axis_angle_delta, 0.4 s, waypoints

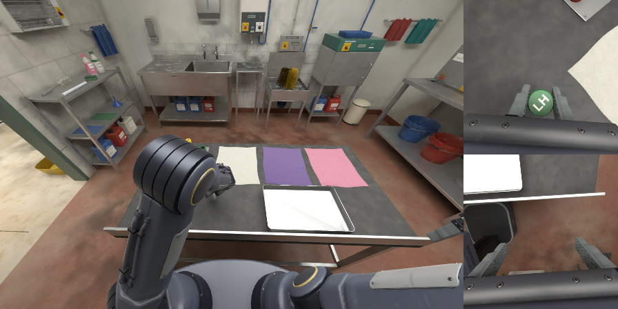R 183 -568 293, 0 0 -100, 0 -100 0, 110. L 457 102 81, 37 34 -87, 67 -74 -1, 34. Base. Head 0 45. Camera 53 -2 709, 71 0 -70, 0 -100 0

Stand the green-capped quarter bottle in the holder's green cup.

right position: 0.0 0.0 0.0; rotation: -0.78 -0.63 0.00 0.1
left position: 5.6 1.5 4.4; rotation: -0.02 -0.05 -1.00 8.8; gripper: 3.0
base: 0.0 0.0 0.0
head: -0.1 0.0
